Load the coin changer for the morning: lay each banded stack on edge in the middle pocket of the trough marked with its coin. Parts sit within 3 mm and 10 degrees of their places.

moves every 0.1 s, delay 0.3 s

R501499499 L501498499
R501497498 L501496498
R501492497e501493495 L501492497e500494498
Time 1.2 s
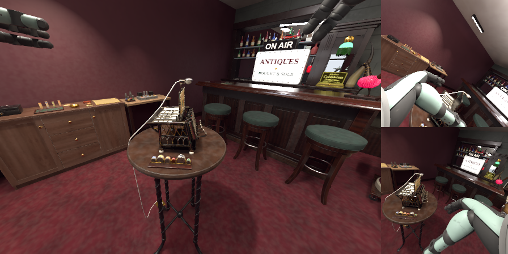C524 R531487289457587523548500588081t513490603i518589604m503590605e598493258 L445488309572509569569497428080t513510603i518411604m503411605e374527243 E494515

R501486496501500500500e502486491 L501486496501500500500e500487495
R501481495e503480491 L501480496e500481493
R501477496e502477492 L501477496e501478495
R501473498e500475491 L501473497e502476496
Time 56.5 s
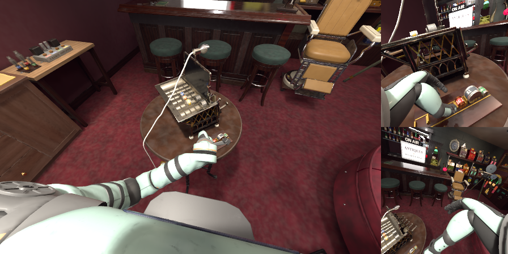C552 R552480303466587535571500570081t513490603i518589604m503590605e604483241 L523633336549582529550500413019t512483605i513439606m505464563e448621277 E511552

L503505501t500499500i500501500m500499500
L501502500m500499500
Lm500500501
hold
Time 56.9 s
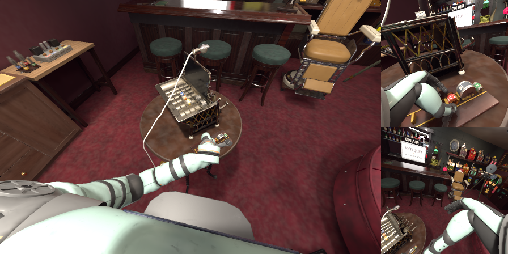C553 R552480303466587534571500570081t513490603i518589604m503590605e604483241 L528640338550582529550500413016t513481604i513440605m505464562e449620279 E511552

Lt500497500i500503500
Lt500495500i500506500
Lt500495500
Lt500495500i500505500
Lt500496499i500505499m500500499
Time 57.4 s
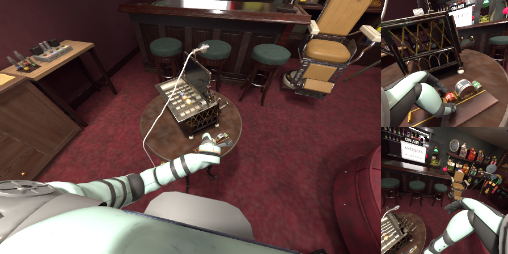C553 R552480303466587534571500570081t513490603i518589604m503590605e604483241 L528641338550582529550500413014t513480605i513442606m505463563e449620279 E511552

Lt501492498i501508497m500500497
Lt501490497i502511496
Lt501490497m500500497
Lt501489497i501510497m500500497
hold
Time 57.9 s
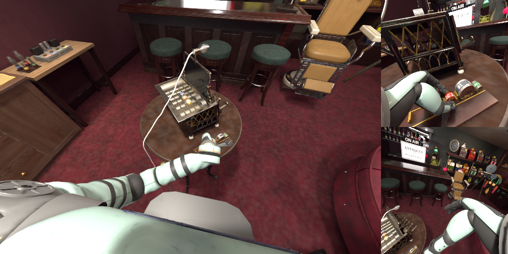C553 R552480303466587534571500570081t513490603i518589604m503590605e604483241 L528641338550582529550500413008t513476604i513446605m505463562e449620279 E511552

Lm500500497
L499497499
L499489499
L499479499m500500498
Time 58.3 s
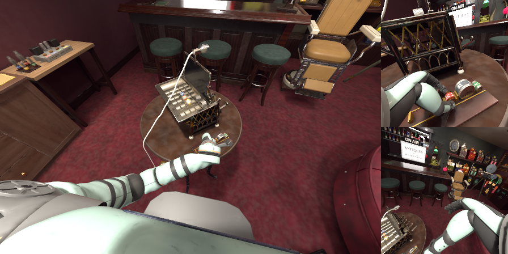C553 R552480303466587534571500570081t513490603i518589604m503590605e604483241 L528641338550582529550500413008t513476604i513447605m505463558e449620279 E511552

L496469499501504503500e502498505
L492463498502508506500e497496509
L489464498503511508500m500499498e494496510
L487469497504513510500e491496511
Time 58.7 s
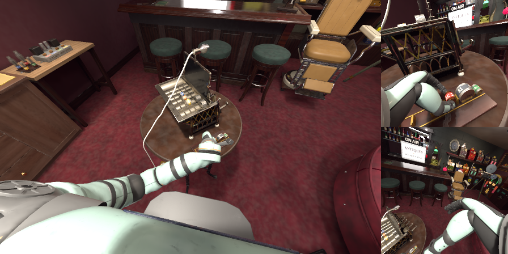C553 R552480303466587534571500570081t513490603i518589604m503590605e604483241 L528636338550582528550500413008t513476604i513447605m505463556e451620279 E511552

L486472497504514510500e489496513
L486471497503515510500e490494513
L486471497503515511500e489492516
L487472497504515510500e486487523
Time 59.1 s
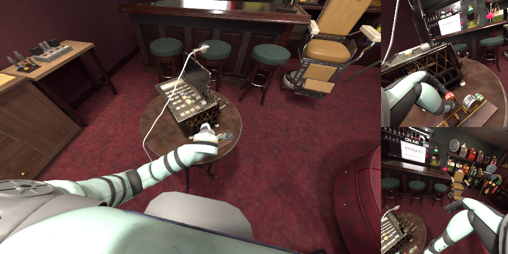C553 R552480303466587534571500570081t513490603i518589604m503590605e604483241 L524622338544586525535509407008t513476604i513447605m505462553e448618283 E511552

L486473497503515510500e487487523
L485473498503514511500e491488518
L485474500503514511500
L484475502503515510500
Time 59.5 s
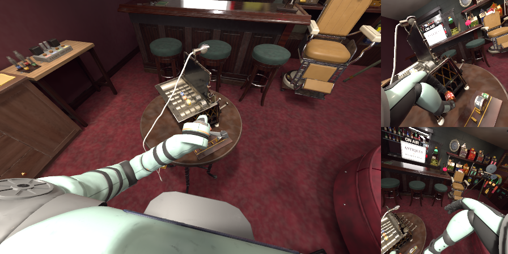C553 R552480303466587534571500570081t513490603i518589604m503590605e604483241 L518610336535591520511517402008t513476604i513447605m505462553e443614291 E511552

L483477503504515510500
L481479505504514510500
L480481508503514510500
L479482511503515511500
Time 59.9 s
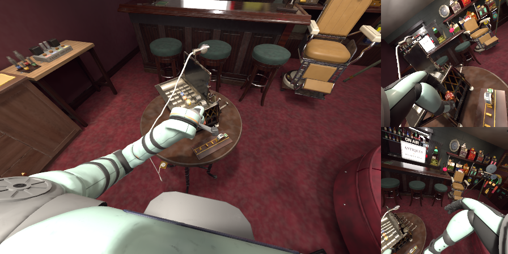C553 R552480303466587534571500570081t513490603i518589604m503590605e604483241 L511600336524595518485522403008t513476604i513447605m505462553e438609298 E511552

L477483513504515511500
L476485514504514510500
L476486515503514510500
L475488517503514510500
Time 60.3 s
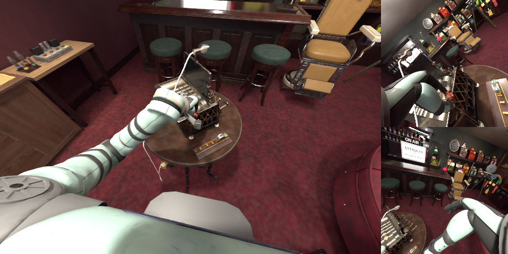C553 R552480303466587534571500570081t513490603i518589604m503590605e604483241 L502592340513597519460522411008t513476604i513447605m505462553e431602305 E511552

L475488519503515510500
L474488521504515511500
L473490527504514511500
L473492534503513510500
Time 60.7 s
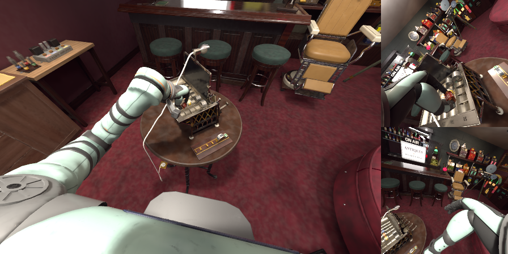C553 R552480302466587534571500570081t513490603i518589604m503590605e604483241 L491586348502597522439519423008t513476604i513447605m505462553e419594309 E511552

L475495541503511508500e498493504
L478498545503509506500e505496506
L483502547502507505500e510496508
L491506546502505504500
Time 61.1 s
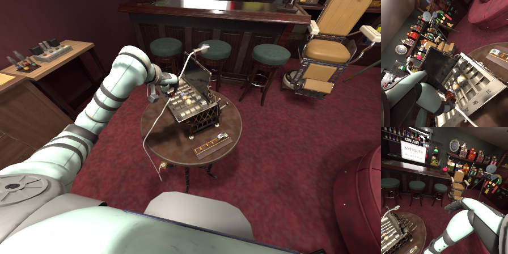C553 R552480302466587534571500570081t513490603i518589604m503590605e604483241 L480582360492596527421511439008t513476604i513447605m505462553e412587310 E511552

L506513537502503503500t500489497
L520520527
L527523518
L526522511
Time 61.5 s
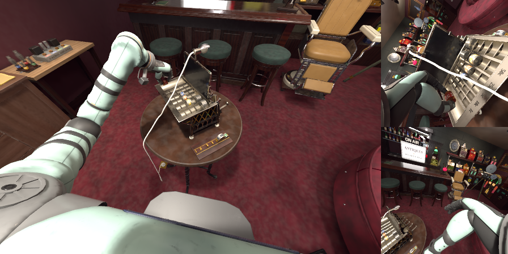C553 R552480302466587534571500570081t513490603i518589604m503590605e604483241 L472583381489595531414506449008t513476604i513447605m505462553e416584314 E511552

L517517504
L506512500
L501506498
L500501498
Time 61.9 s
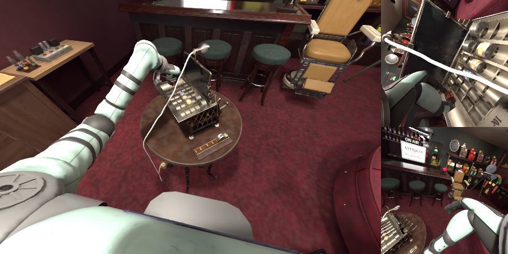C553 R552480302466587534571500570081t513490603i518589604m503590605e604483240 L481593391488594531413505450008t512476604i513447605m505462553e426586316 E511552

hold
hold
hold
hold
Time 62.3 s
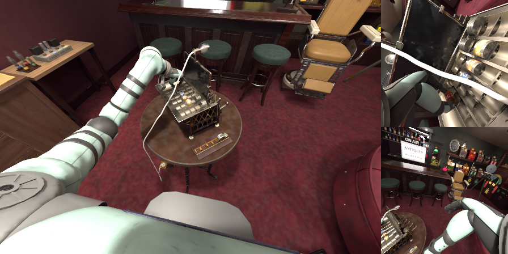C553 R552480302466587534571500570081t513490603i518589604m503590605e604483241 L483597391488594532414506450008t512476604i513447605m505462553e427587315 E511552

hold
hold
L500498498
hold
L500499499
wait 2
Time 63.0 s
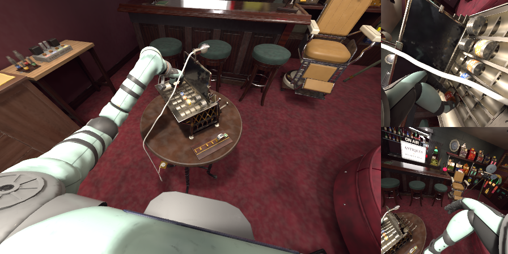C553 R552480302466587534571500570081t513490603i518589604m503590605e604483241 L483597391488594532414506450008t512476604i513447605m505462553e427587315 E511552

L500500499501499499500
L499503499
L499504498501499499500
L500504498
L500503499
L500503499
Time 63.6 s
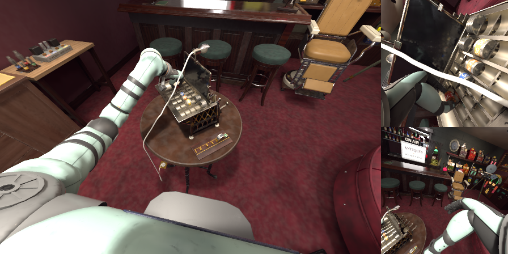C553 R552480302466587534571500570081t513490603i518589604m503590605e604483241 L483598391488594533414507449008t512476604i513447605m505462553e427588315 E511552

hold
hold
L500499499t501492498i501507498
Lt500497499i500503499
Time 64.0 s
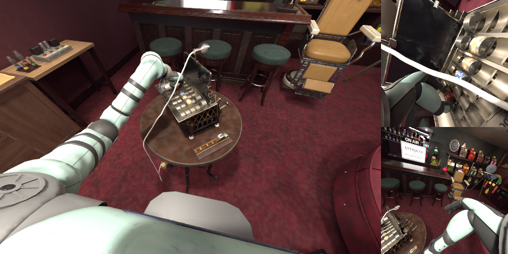C553 R552480302466587534571500570081t513490603i518589604m503590605e604483241 L483600391489594533414508449008t512476604i513447605m505462553e427590314 E511552

Lt500501500i500499500
Lt500501500i500499500
Lt500502500i500498500
Lt500502500i500498500
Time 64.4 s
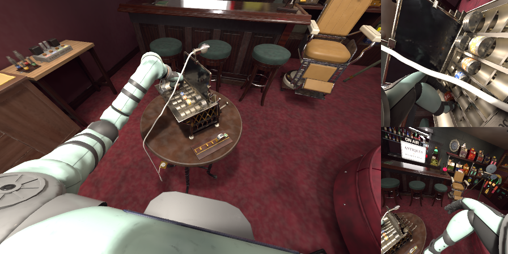C553 R552480302466587534571500570081t513490603i518589604m503590605e604483241 L483600391488594533414508449009t512476604i513446605m505462553e427590314 E511552

hold
Lt501502500
L500497499t501503500i500498500
L499490499
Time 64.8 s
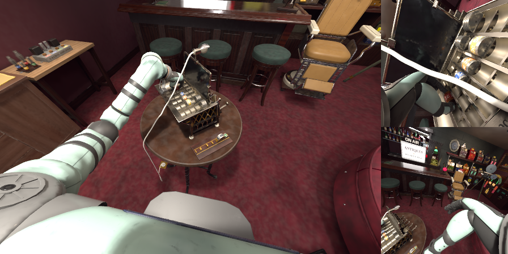C553 R552480302466587534571500570081t513490603i518589604m503590605e604483241 L483600391489594533414508449012t511478604i513444605m505462553e427590314 E511552

L497481497t500501500m500501502
L490474493i500499500m500501505
L481470488i500499500e487492501
L474469478499499499500t501500500i500499500m500500505
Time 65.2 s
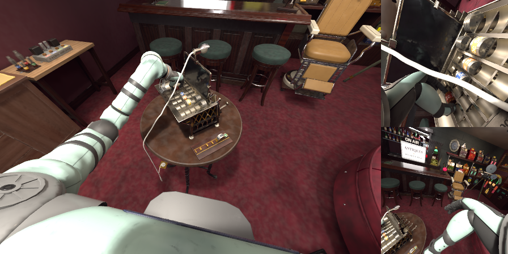C553 R552480302466587534571500570081t513490603i518589604m503590605e604483241 L483599391489594533414507449016t512481604i513442605m505462553e427589314 E511552

L474472469499498499500m500500504
L489480459499497498500m500500504
L506489452498495496500m500500502
L517496450498493495500m500500502e493508491
